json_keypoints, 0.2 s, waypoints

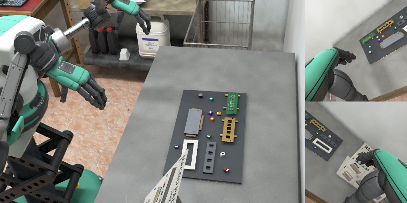R 469 -278 387, 0 0 -100, 100 0 0, 96, tips 15 -12 123, 21 106 124, 4 106 125, -13 107 122, -28 104 102. L 498 202 315, 0 0 -100, -100 0 0, 96, tips 15 12 123, 21 -106 124, 4 -106 125, -13 -107 122, -28 -104 102. Base. Camera 864 -1064 1077, -19 74 -65, 98 16 -10
{"right": {"points": [468.7, -277.6, 506.9, 410.7, -277.5, 386.9, 526.7, -277.7, 386.9], "thumb": [14.9, -12.0, 123.1], "index": [21.1, 105.6, 124.2], "middle": [3.9, 106.3, 125.3], "ring": [-12.5, 106.7, 121.6], "little": [-28.1, 104.4, 102.2]}, "left": {"points": [497.9, 203.0, 435.4, 440.1, 202.5, 315.3, 556.1, 202.5, 315.5], "thumb": [15.1, 12.0, 123.1], "index": [21.1, -105.7, 124.2], "middle": [4.0, -106.2, 125.3], "ring": [-12.5, -106.9, 121.5], "little": [-28.1, -104.4, 102.2]}, "base": [0.0, 0.0, 0.000]}

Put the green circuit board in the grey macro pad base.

{"right": {"points": [468.7, -278.8, 507.2, 410.7, -278.5, 387.2, 526.7, -278.6, 387.2]}, "left": {"points": [497.5, 202.0, 436.0, 440.1, 201.6, 315.8, 556.1, 201.6, 316.3]}, "base": [25.5, -18.6, -0.010]}
